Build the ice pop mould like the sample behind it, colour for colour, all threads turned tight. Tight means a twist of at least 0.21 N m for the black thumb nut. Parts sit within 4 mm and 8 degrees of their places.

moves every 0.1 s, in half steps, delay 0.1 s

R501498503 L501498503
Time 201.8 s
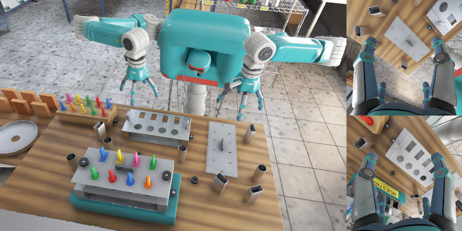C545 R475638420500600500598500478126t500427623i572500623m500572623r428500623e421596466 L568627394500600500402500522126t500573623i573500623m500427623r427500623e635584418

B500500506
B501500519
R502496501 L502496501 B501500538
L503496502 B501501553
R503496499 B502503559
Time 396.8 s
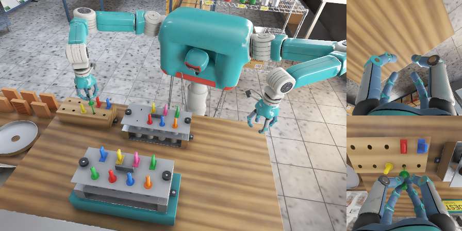C545 R418658434500600500559500419005t500490621i509500621m500509621r491500621e406606506 L596656397500600500504500600043t500528623i528500623m500472623r471500623e662591424

R580452475e519476458
R596454469e527478443
R602456468e532486435
R602458468e536484437
R600464467
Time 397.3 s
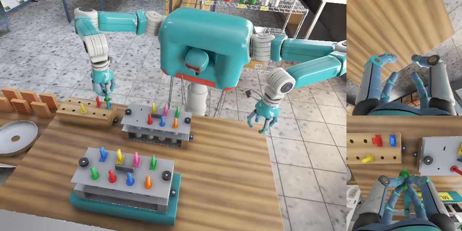C545 R442646426499600500559500419005t500490621i509500621m500509621r491500621e412601493 L596656397500600500504500600043t500528623i528500623m500472623r471500623e662591424

R600474467
R596498469
R583518474
R561532481
R542536488
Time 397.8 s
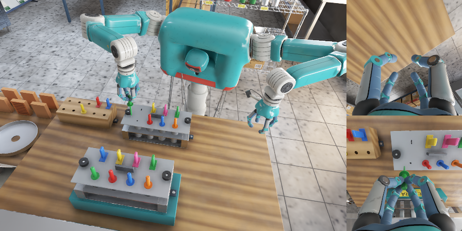C545 R466645417500600500559500419005t500490621i509500621m500509621r491500621e424599477 L596656397500600500504500600043t500528623i528500623m500472623r471500623e662591424

R521522495
R507506500
hold
hold
R499500504503500499500
R500502507504500501500
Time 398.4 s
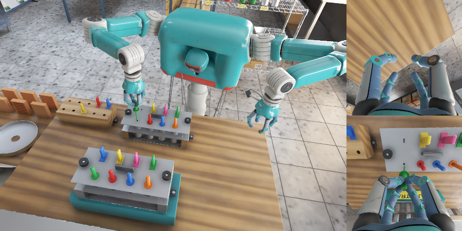C545 R470650416500600500559500419005t500490621i509500621m500509621r491500621e427602473 L596656397500600500504500600043t500528623i528500623m500472623r471500623e662591424

R501504506
R502502504
R501504503
R499508502
R499508502
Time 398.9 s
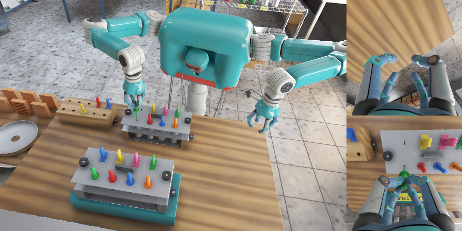C545 R470651417499600502559502419005t500490621i509500621m500509621r491500621e427603473 L596656397500600500504500600043t500528623i528500623m500472623r471500623e662591424

R502506501
hold
hold
hold
R501520503
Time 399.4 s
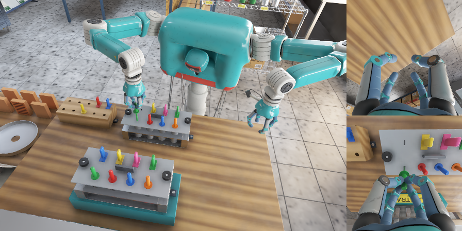C545 R470653417499600502559502419005t500490621i509500621m500509621r491500621e426604473 L596656397500600500504500600043t500528623i528500623m500472623r471500623e662591424

R501544503e498516499
R501558503
R500554500t500519486i473500479m500474479r526500479
R502538501t500507496i490500494m500490494r510500494
R501520503t500499500i501500500m500501500r499500500
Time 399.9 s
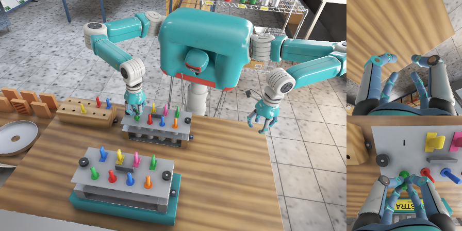C545 R470665417499600502559502419005t500490621i509500621m500509621r491500621e426609472 L596656397500600500504500600043t500528623i528500623m500472623r471500623e662591424

Rt500498500i502500500m500502500r498500500
Rt500497500i503500500m500503500r497500500
Rt500497500
Ri502500500m500502500r498500500
Rt500498500i502500500m500503500r497500500
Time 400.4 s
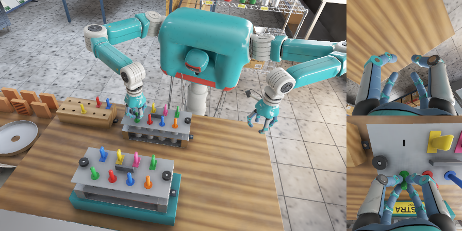C545 R470668417499600502559502419013t500486622i513500621m500512621r487500621e426610472 L596656397500600500504500600043t500528623i528500623m500472623r471500623e662591424

Rt500497501i503500501m500504501r496500501
R500492500t500494501i507500501m500508501r493500501
R500468500500498500500t500493501i508500502m500508502r493500502
R498444503500494500500r494500501
R481442516500480500500
R462456534500466500500
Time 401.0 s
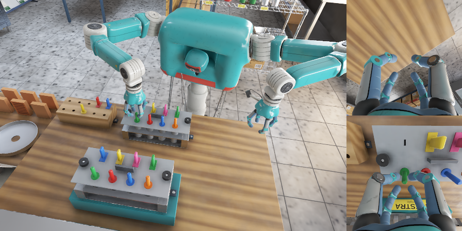C545 R470662417499600502560502420029t500478623i521500623m500521623r480500623e426608473 L596656397500600500504500600043t500528623i528500623m500472623r471500623e662591424

R435478552498460499500m500501500
R416500566499458497500
R410516572501458498500e439498596
R409522573500458500500
R413524571500460500500
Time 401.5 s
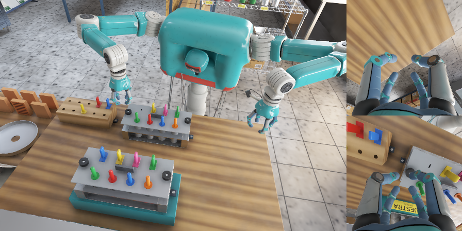C545 R452658431500600501585501447032t500477623i522500623m500522623r478500623e413605491 L596656397500600500504500600043t500528623i528500623m500472623r471500623e662592424

R419526566498460499500
R433528551498458499500
R452524538500460500500
R476514520500476500500
hold
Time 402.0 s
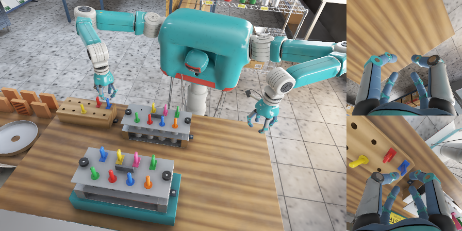C545 R432666447500600500598500482032t500477623i522500623m500522623r478500623e404606513 L596656397500600500504500600043t500528623i528500623m500472623r471500623e662592424

hold
hold
hold
R500508500
R502520501499500502500i499500500m500499500
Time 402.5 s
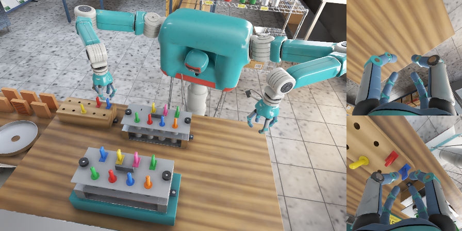C545 R431666448500600500599500486032t500477623i522500623m500522623r478500623e404606514 L596656397500600500504500600043t500528623i528500623m500472623r471500623e662592424

R503532499t500505498i492500497m500492497r507500497
R503534499t500503500i497500500m500497500r502500500
R502528501t500503501i496500501m500496501r503500501
R502516501t500502501i498500501m500498501r501500502
R502506501t500504500i496500500m500496500r503500500
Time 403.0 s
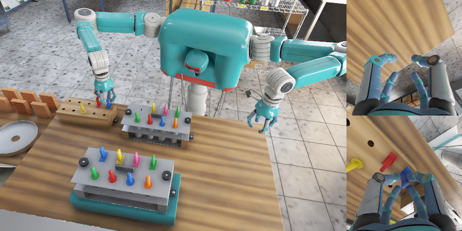C545 R432674447500600500599500485025t500481623i518500623m500519623r481500622e404610513 L596656397500600500504500600043t500528623i528500623m500472623r471500623e662592424

Rt500505500i494500500m500494500r505500500
Rt500505500r505500500
Rt500504500i495500500m500495500r504500500
Rt500505500i499500500m500495500r501500500
Rt500503500i496500498m500497499r503500499
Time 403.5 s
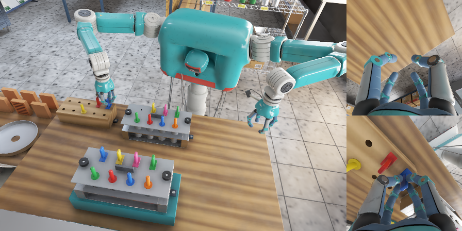C545 R432675447500600500599500486012t500487623i514500624m500512623r485500624e404610513 L596656397500600500504500600043t500528623i528500623m500472623r471500623e662592424

Rt500511493i480500488m500483489r519500489
Rt500519486i467500475m500471476r532500477
R499492502t500519485i467500474m500471476r532500475
R499466502t500521483i463500467m500468470r537500469
R502436501t500523480i461500461m500465465r539500463
